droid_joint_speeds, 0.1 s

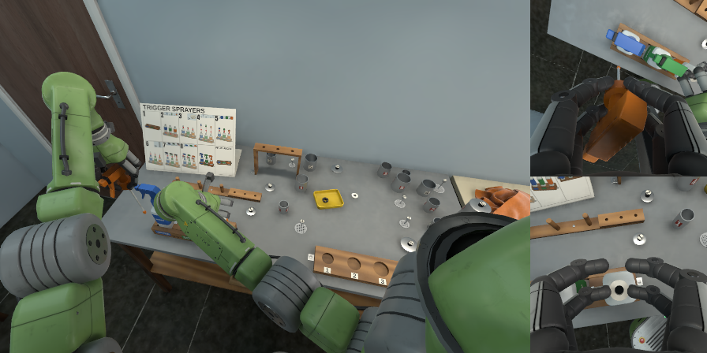R joints -30 -3 68 35 113 107 -55, 595 -58 176, 43 -38 -82, -66 -75 0, 17, tips 18 -18 130, 18 15 129, -18 18 130, -18 -17 130. L joints -4 40 59 13 58 -146 142, 649 163 332, 0 0 -100, -18 -98 0, 11, tips 18 13 146, 18 -14 146, -18 -14 145, -18 14 146. Torso joints 784. Base. Head -22 48. Camera 108 -29 829, 62 -25 -74, -37 -93 0

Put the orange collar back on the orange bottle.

[0.00, -0.01, 0.02, 0.01, -0.01, 0.02, -0.02, 0.80, 0.000, 0.000, 0.000, 0.000, 0.000, 0.000, 0.000, 0.000, 0.000, 0.000, 0.000, 0.000, 0.00, -0.02, 0.02, 0.00, 0.01, -0.01, 0.01, 1.00, 0.000, 0.000, 0.000, 0.000, 0.000, 0.000, 0.000, 0.000, 0.000, 0.000, 0.000, 0.000, 0.000, 0.000, 0.000, 0.00, 0.00, 0.00]
